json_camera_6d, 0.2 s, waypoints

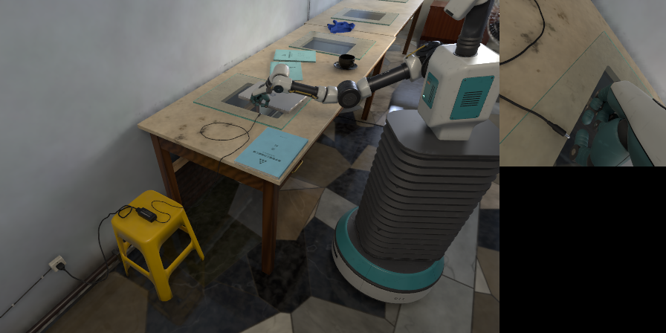R 53 -301 1507, 7 67 74, -91 -25 32, 1, tips 18 35 104, 19 58 105, 6 44 73, -10 40 65, -21 39 59. Base. Camera 1579, -2 -76 -65
{"arm": {"position": [0.053, -0.301, 1.507], "rotation": [-0.403, 0.698, -0.592, -0.912, -0.253, 0.322], "gripper": 0.001, "thumb": [0.018, 0.035, 0.104], "index": [0.019, 0.058, 0.105], "middle": [0.006, 0.044, 0.073], "ring": [-0.010, 0.040, 0.065], "little": [-0.021, 0.039, 0.059]}, "base": [0.000, 0.000, 0.000]}

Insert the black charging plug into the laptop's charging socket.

{"arm": {"position": [0.053, -0.299, 1.508], "rotation": [-0.402, 0.698, -0.593, -0.913, -0.253, 0.322], "gripper": 0.010, "thumb": [0.018, 0.029, 0.106], "index": [0.017, 0.065, 0.107], "middle": [0.006, 0.044, 0.074], "ring": [-0.010, 0.040, 0.066], "little": [-0.021, 0.039, 0.060]}, "base": [0.000, 0.000, 0.000]}
